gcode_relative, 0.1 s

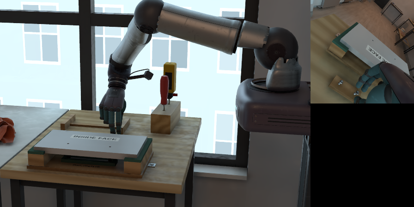R 539 -156 49, 0 0 -100, 0 100 0, 16, tips 15 32 124, 24 62 126, 6 62 125, -10 40 66, -22 39 59. Base. Camera 156 1413 596, 16 -95 -27, -99 -17 2

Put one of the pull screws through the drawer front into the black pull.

G91 G1 X-0.2 Y-0.2 Z-3.8 A0.0 B0.0 C0.0 S15.8
